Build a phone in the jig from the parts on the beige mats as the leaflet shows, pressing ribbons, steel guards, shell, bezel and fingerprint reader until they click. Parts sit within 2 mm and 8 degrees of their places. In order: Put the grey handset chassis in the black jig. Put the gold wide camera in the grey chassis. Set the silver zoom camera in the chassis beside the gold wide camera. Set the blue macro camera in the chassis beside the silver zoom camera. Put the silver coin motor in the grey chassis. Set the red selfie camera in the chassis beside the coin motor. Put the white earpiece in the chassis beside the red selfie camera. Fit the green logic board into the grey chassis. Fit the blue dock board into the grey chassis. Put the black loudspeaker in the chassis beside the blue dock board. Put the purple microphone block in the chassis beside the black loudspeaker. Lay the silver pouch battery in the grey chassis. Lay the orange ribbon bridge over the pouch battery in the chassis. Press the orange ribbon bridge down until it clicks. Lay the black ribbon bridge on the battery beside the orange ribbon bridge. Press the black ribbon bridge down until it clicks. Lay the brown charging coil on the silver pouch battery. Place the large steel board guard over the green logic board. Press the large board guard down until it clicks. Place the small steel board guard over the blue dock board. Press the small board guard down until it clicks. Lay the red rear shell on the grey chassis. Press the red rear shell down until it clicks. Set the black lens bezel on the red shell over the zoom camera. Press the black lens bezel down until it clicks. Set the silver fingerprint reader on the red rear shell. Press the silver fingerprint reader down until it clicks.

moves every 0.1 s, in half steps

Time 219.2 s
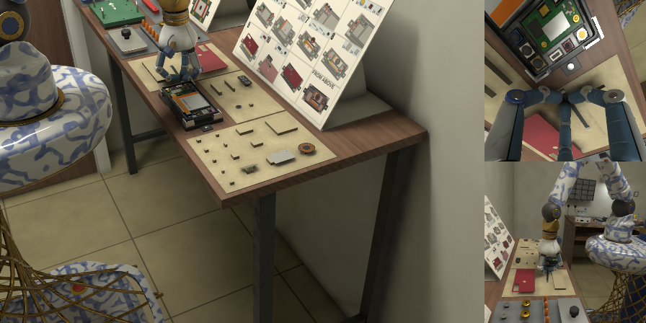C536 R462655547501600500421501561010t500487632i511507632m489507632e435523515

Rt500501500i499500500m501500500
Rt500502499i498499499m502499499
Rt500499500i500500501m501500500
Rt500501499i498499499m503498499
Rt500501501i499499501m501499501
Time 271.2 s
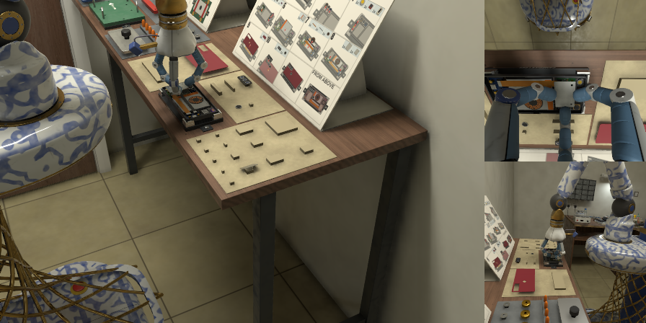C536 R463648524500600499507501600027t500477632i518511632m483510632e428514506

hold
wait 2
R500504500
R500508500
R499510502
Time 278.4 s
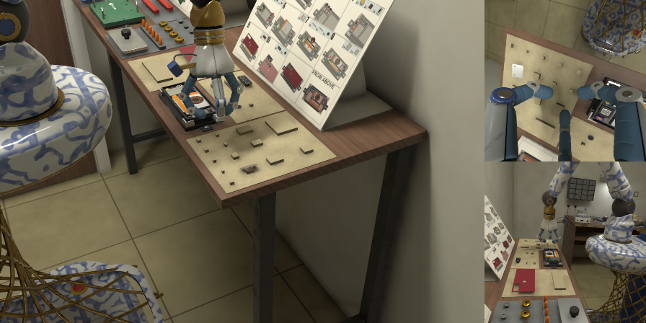C536 R486643482505595469474531591040t500471633i525514633m476514632e437517502

R553502410484484496500
R552504413483482493500
R549508421483482493500
R540516436483482493500
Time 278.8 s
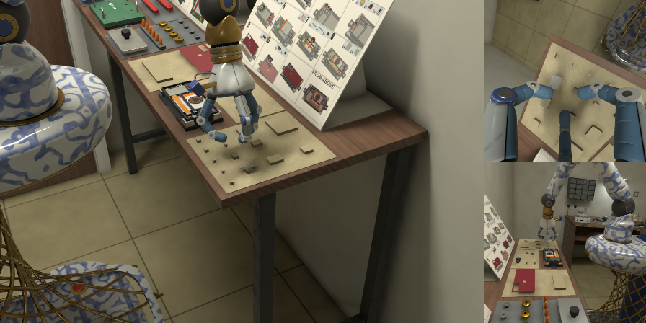C536 R497644463512591460464542584040t500472633i525514633m476514632e444521500

R531524452485482494500
R517528475487486495500
R506526492490490493500
R500516500493494495500
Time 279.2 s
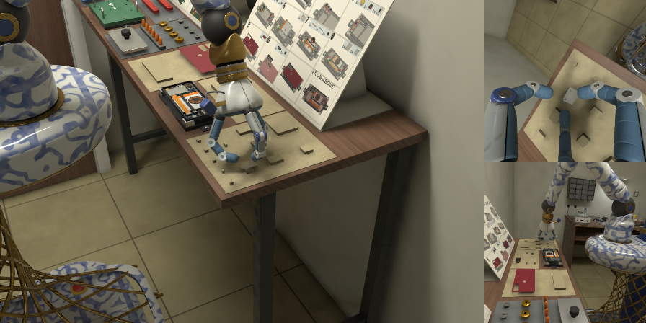C536 R501649456519586454458550576040t500472633i525514633m476514632e448528507

hold
hold
hold
hold
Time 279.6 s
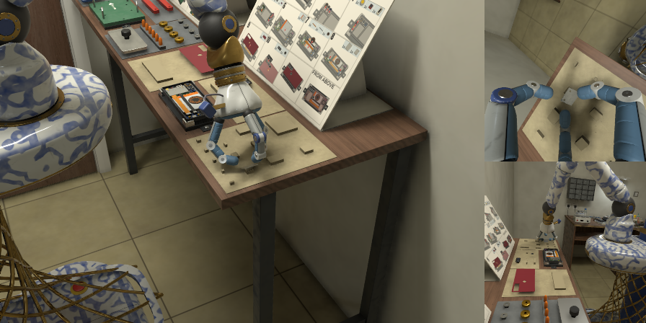C536 R501650457521586453458551575040t500472633i525514633m476514632e448529509

R501494498503496499500
R502490496503494497500
R501494492506494496500
R502500490506496496500
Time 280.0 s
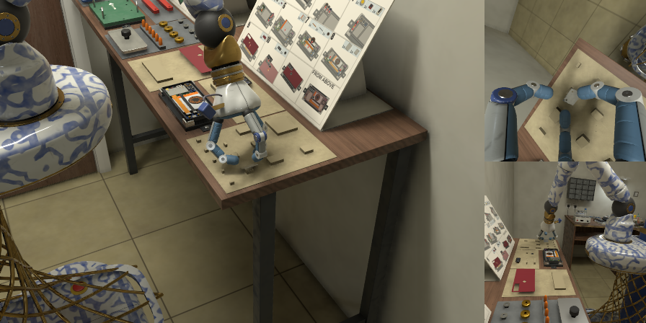C536 R501649456524587456456550575040t500472633i525514633m476514632e447527507

hold
hold
hold
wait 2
R500504500
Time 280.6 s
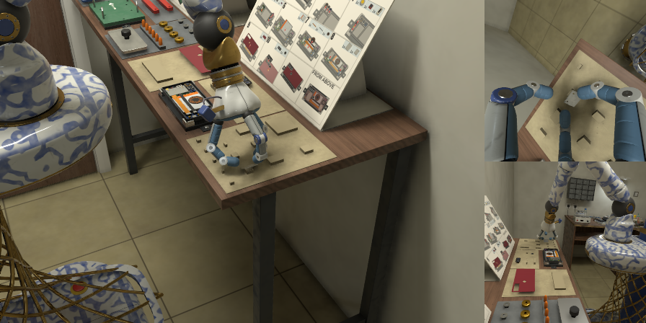C536 R502649455525587457456550575040t500472633i525514633m476514632e448527506

R502510501
R503512499
R502512496499502502500
R502510496
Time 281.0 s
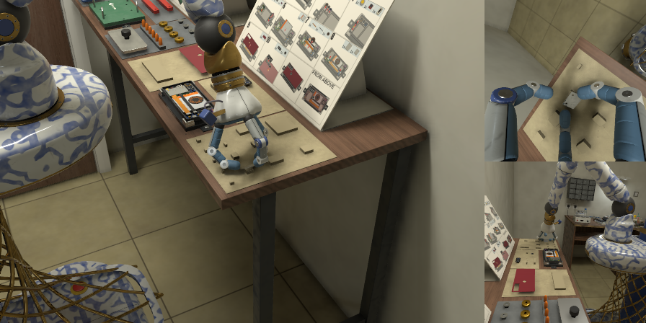C536 R502651455524587457456550575040t500472633i525514633m476514632e449529507

hold
R501502498
R501502498500500500500
Ri499500500
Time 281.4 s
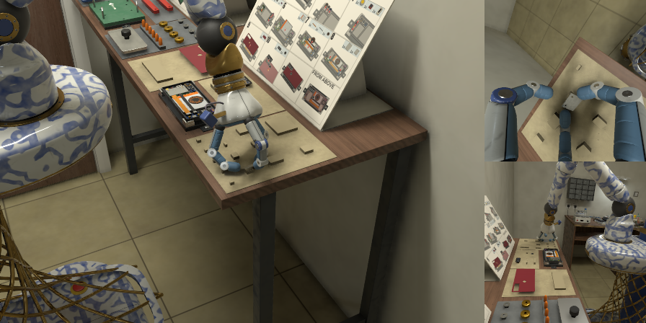C536 R502652454523587456456549575040t500472633i524514632m476514632e450529506

hold
Ri499501501
R503500499
R503498499
R502500501
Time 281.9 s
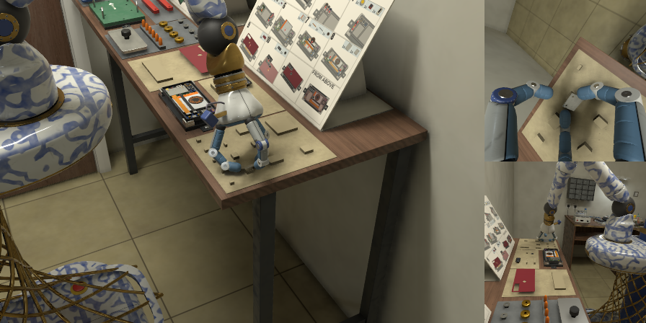C536 R502652454523587456456549575040t500472633i524514633m476514632e450529506

R500502500
hold
Ri501500499
hold
Ri501500500
Rt500504499i498499500m502499500
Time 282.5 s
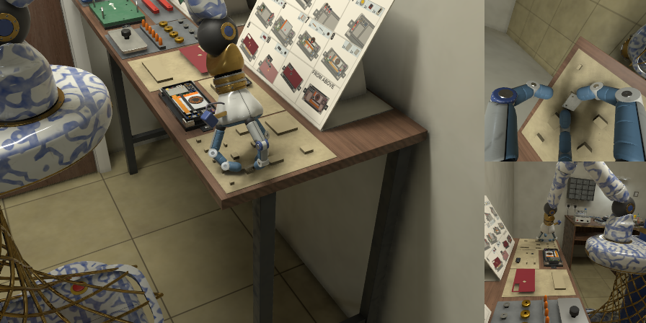C536 R502652454523587456456549575039t500472633i523514632m476514632e450530506

Rt500506499i497498500m504498500
Ri497498501m504498500
Rt500503500i497498501m504498500
Rt500503500i496498500m504498500
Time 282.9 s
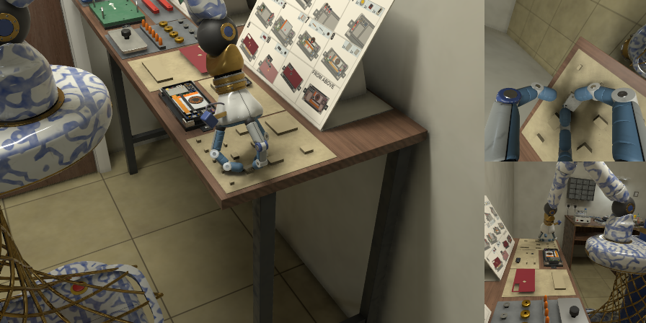C536 R502652454523587456456549575030t500478632i520512633m480511633e450530506

Ri498499500m502499500
Rt500503500i500500499m500501500
Rt500499500i498499499m502499499
Rt500501499i495498498m505498498
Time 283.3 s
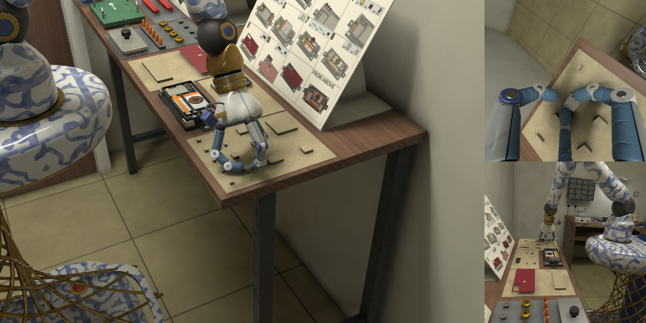C536 R502652454524587456456549575027t500479632i519511632m481511632e450530506

hold
Rm505498498
hold
Ri495498498
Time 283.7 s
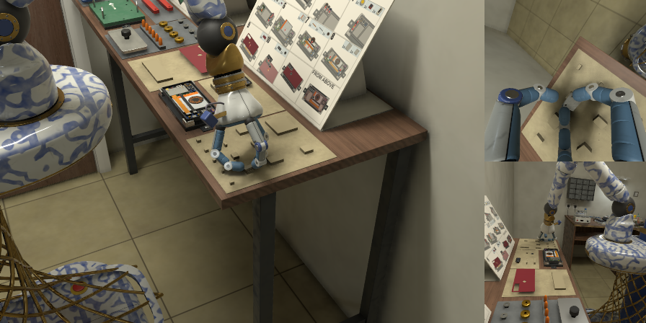C536 R502652454523587456456549575026t500480631i519510632m481510633e450530506

hold
hold
hold
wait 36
R500498500
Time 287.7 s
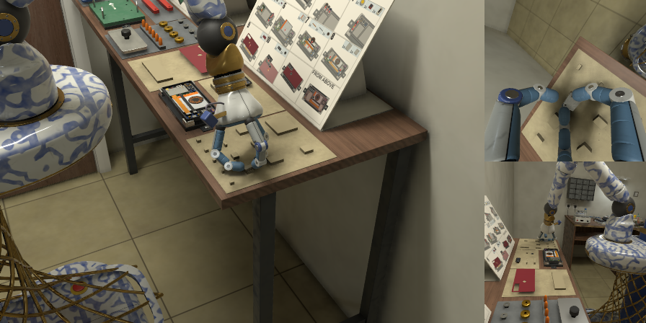C536 R502652454523587456456549575025t500481631i519509632m481509633e450530506

R500496500
R500490500506502502500
R499484502509502504500t500501500
R492478510512502507500
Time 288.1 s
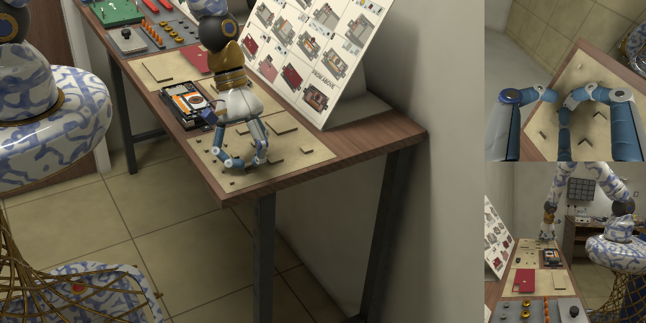C536 R502650455522589459456546577025t500481631i519509632m481509632e450526501

R482478523516502509500
R471480538518502510500m506499498
R464486550518502510500
R457492562518502510500
